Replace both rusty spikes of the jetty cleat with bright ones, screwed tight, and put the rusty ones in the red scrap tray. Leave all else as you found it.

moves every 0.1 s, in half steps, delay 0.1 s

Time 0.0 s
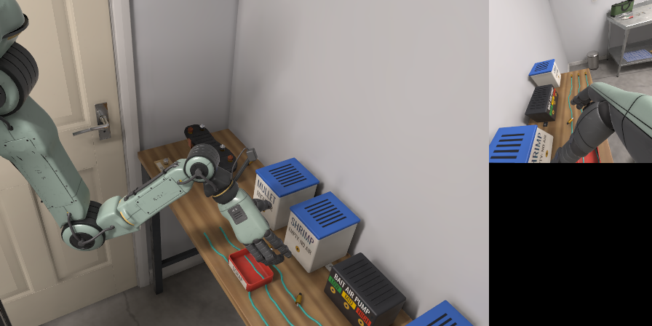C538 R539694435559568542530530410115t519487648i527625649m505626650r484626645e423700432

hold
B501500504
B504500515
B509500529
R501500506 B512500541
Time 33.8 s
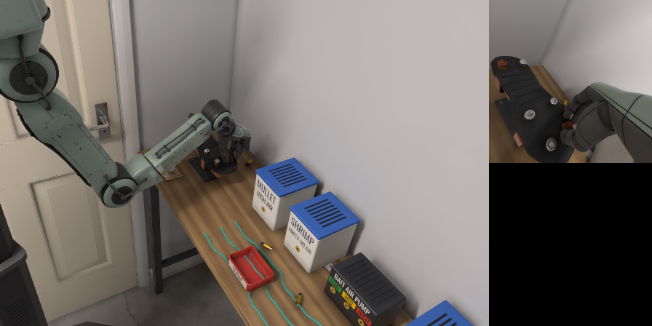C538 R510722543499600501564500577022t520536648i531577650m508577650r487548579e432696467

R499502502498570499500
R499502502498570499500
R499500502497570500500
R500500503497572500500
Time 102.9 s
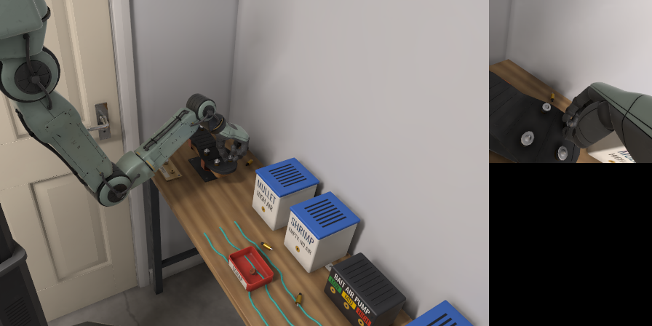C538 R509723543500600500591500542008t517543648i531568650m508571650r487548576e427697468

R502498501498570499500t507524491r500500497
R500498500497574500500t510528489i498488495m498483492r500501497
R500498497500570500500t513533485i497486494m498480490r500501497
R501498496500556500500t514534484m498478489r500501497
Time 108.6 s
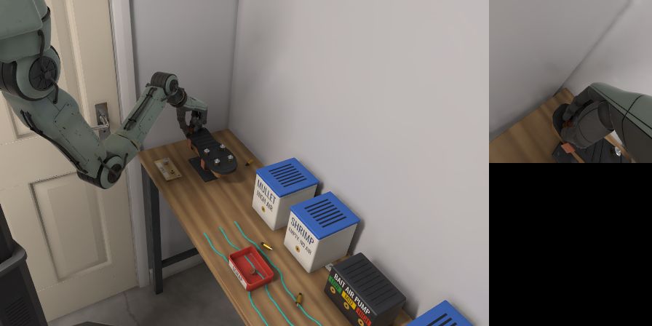C538 R471722580500600500568500573013t520540649i531572650m508573650r487548579e420694482

R502502501500468500500t500505499i499496499m500498500
R502502501500458500500t501514495i499491497m500494498r500500498
R502502501499446502500t502522491i498487496m499489496r500500496
R502500501499438502500t502525490i498487496m499489495
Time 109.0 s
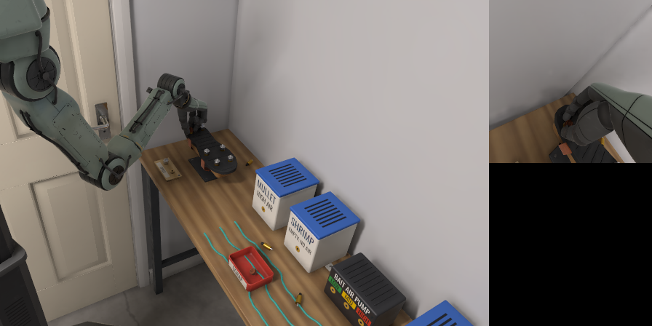C538 R471722580501600500552500585011t520542650i531572650m508573650r487548579e422694480

R502500501502434501500t500525490m500489495r500500496
R500500503502430501500i498488495m500490496r500500497
R500500503500428503500t496524490r500500497
R499500502499426502500i497487495m500492497r500501497
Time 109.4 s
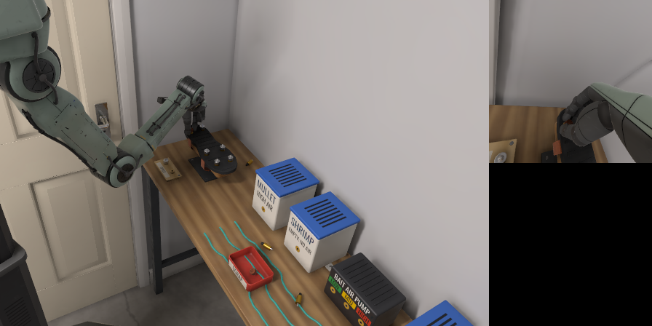C538 R472723580501600500500500600006t526544648i531570650m507569648r487549574e429691483

R499498502500424500500t492523490m501494497r500501497
R498498503500422500500
R498498503499420502500t488522491m501496498r500501497
R496498502499422502500
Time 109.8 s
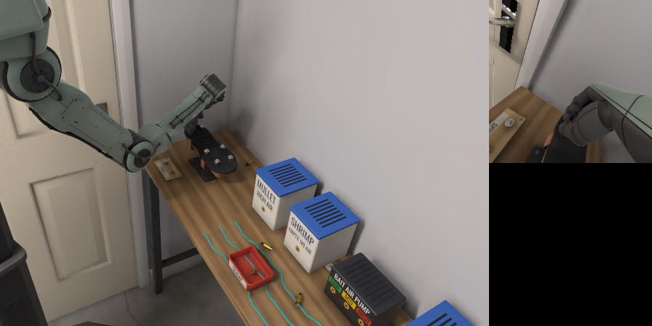C538 R472723580501600500445500584004t528545648i531570650m507566648r487550571e440683492

R496498502499428502500
R496498502500436500500t487523491r500502499
R494498501500446500500
R496498502498460499500t486523490
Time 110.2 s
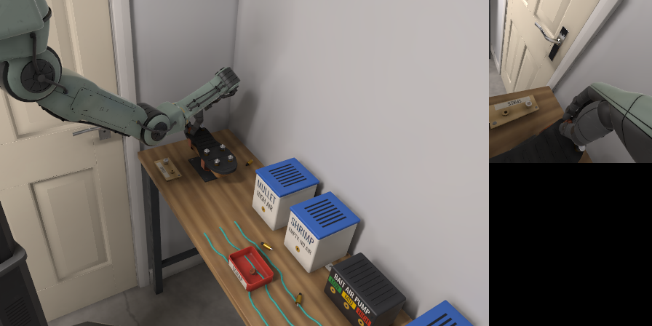C538 R472723580500600501410500543005t527545648i531570650m507567648r487551568e449668504

R498500503498480499500t490524490i498489496m500492496
R496500505
Rt497524490i499493497m500488495
hold
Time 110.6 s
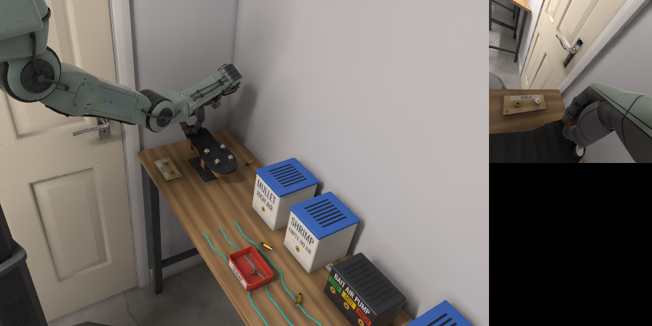C538 R472723580500600501403500525006t517544648i531566649m507572649r487552568e451662509

Rt499515495i499496499m500492497
Rt500503499i499500500m500499500
R495500506498504499500t500499500i499501500m500501500
R495500506498508499500m500501500
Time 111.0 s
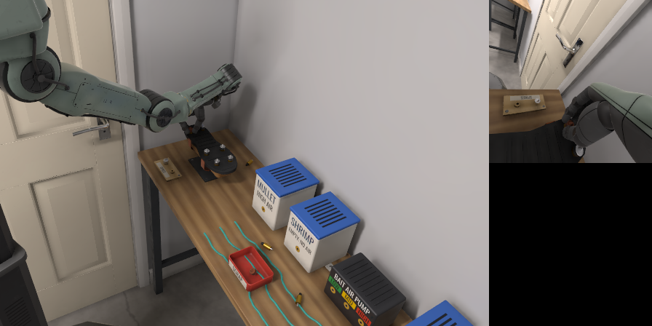C538 R472723580500600501403500525007t518543649i531566649m507572650r487552568e451662509

R498500506500516500500i500501500m500502500
R499500504500528500500t499501499i500501500
R499500502498542499500t499499499i500504500m500504500
R500502500498556499500t500496499i500508500m500505500r500498505
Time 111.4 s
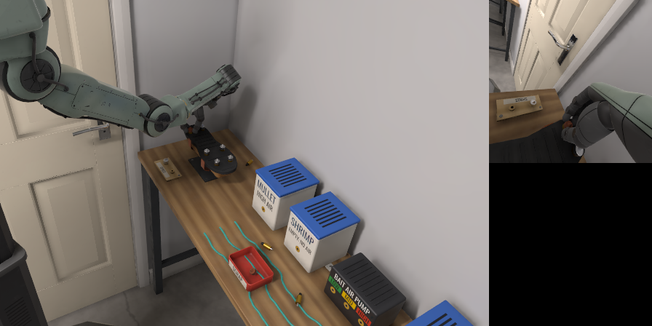C538 R472722580500600500406500534013t518539649i531569650m508574650r487552568e450666506

R500502500500566500500t501496499i500509500m500504500r500499506
R498500499500572500500t502497500i500506500m500501500r500499506
R498500496500574500500i500502500m501499500r500499506
R497500498501574498500t501500500i500499500r500498505
